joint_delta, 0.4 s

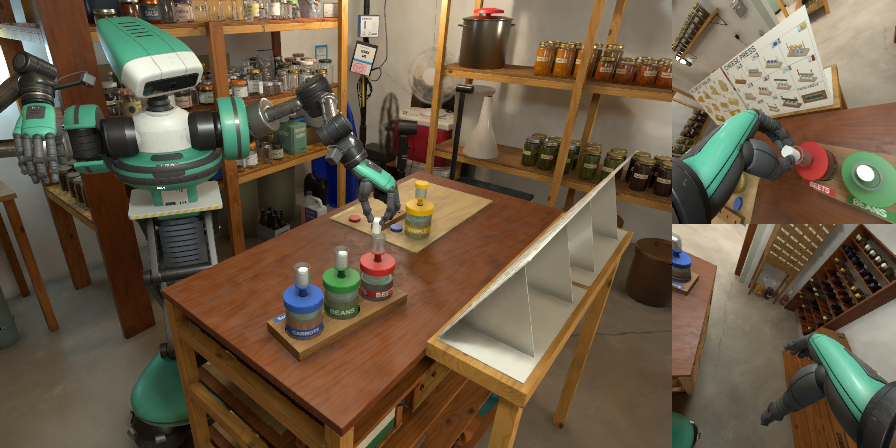R joints 98 64 -47 128 -94 108 -122, 376 -211 357, 0 0 -100, 100 0 0, 96, tips 15 -12 123, 21 106 124, 4 106 125, -13 107 122, -28 104 102. L joints -45 131 45 74 81 -78 80, 594 457 238, -1 0 -100, -50 -87 0, 13, tips 15 -33 124, 24 -59 126, 6 -62 125, -10 -43 56, -22 -42 51. Torso joints 286. Base. Camera 1440 76 686, -85 28 -45, 31 95 0

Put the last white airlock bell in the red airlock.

R500499500500500500501500 L497491496501495511499487t501490497i499506498m500505498r500500500l500500500 B500500500
